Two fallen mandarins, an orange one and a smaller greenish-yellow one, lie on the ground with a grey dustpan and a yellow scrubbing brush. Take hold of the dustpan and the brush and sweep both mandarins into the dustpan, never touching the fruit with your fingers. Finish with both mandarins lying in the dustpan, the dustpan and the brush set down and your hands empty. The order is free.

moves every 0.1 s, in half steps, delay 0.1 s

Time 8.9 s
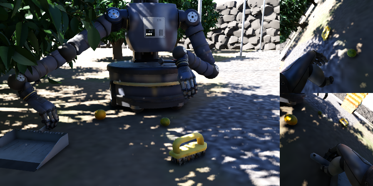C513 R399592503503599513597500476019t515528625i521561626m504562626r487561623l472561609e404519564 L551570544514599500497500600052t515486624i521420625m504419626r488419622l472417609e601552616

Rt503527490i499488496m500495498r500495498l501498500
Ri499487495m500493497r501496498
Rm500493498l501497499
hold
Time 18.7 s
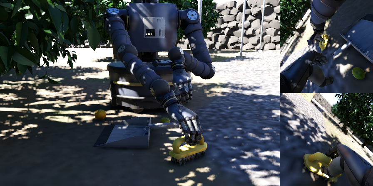C513 R541590450515597479557474422023t515526624i521565626m504565625r487566622l472568609e482520542 L541571520514599499505500600052t515486624i521420625m504419626r488419622l472417609e590549598

Rt500504500i500494500m500495500r500495500l500495500
Rt500504500i500494500m500495500r500495500l500499500
Rt500505500i500494500m500495500r500495500l500501500
Rt500505500m500495500r500495500
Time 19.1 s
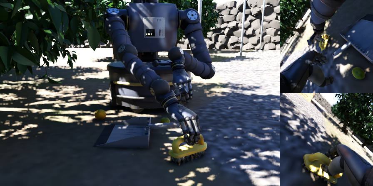C513 R541590450515597479557474422012t515531624i521558626m504559625r487560622l472563609e482520542 L541571520514599499505500600052t515486624i521420625m504419626r488419622l472417609e590549598

Rt499500500i500500499m500495500r500495500
Rm500495500r500494500
Rt501508498i500494498m500499499r500494500l500499500
Rt501514496i499491498m500500498r501497499
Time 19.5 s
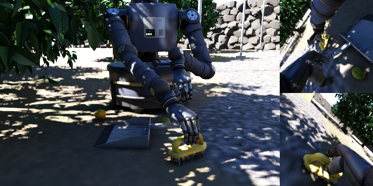C513 R541590450515597479557474422008t515532625i521557625m504553626r487554622l472564609e482520542 L541571520514599499505500600052t515486624i521420625m504419626r488419622l472417609e590549598

Rt501518494i499489497m500499498r501496498
Rt501516495r501496498l500499500
Rt501513496i499488496
hold
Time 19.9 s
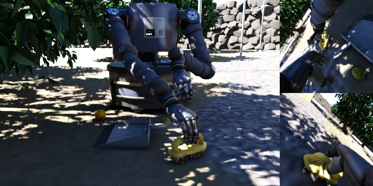C513 R541590450515597479557474422002t515537623i521556626m504551623r487552622l472563609e482520542 L541571520514599499505500600052t515486624i521420625m504419626r488419622l472417609e590549598

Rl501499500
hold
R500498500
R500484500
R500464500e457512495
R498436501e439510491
